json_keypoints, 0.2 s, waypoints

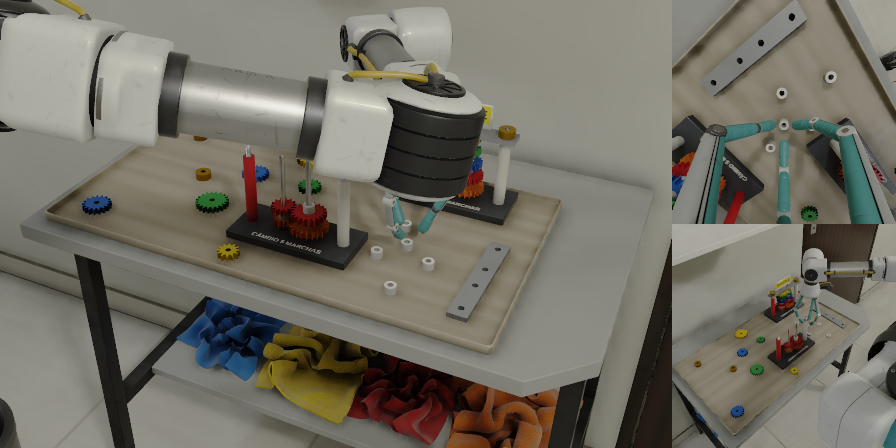R 564 -374 46, 0 0 -100, -47 88 0, 29, tips 0 -21 199, 18 11 199, -18 11 199. Base. Camera -379 -822 739, 71 43 -55, 52 -85 0
{"arm": {"points": [564.8, -374.1, 165.7, 575.8, -395.7, 45.7, 553.1, -352.6, 45.7], "thumb": [0.0, -20.9, 199.4], "index": [17.5, 10.6, 199.4], "middle": [-18.0, 10.6, 199.4]}, "base": [0.0, 0.0, 0.000]}

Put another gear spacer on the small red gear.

{"arm": {"points": [564.4, -373.4, 160.2, 575.5, -394.9, 40.2, 552.8, -351.9, 40.2], "thumb": [0.0, -20.6, 199.4], "index": [17.9, 10.6, 199.5], "middle": [-17.6, 9.8, 199.5]}, "base": [0.0, 0.1, 0.000]}
